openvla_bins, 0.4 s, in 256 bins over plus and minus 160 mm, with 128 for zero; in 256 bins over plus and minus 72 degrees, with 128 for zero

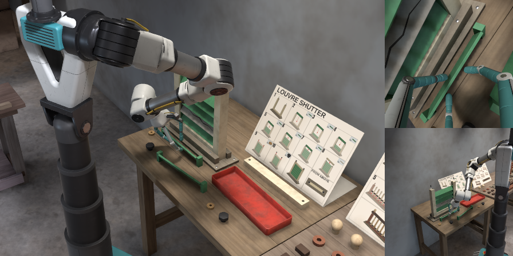R -54 52 1976, 44 57 69, -70 70 -14, 51, tips 0 -10 199, 38 23 199, -36 21 199. Base. Camera 1206, 0 -83 -56

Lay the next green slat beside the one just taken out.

131 71 92 138 152 174 160 128 102 128 143 136 128 112 137 128 128 128 128
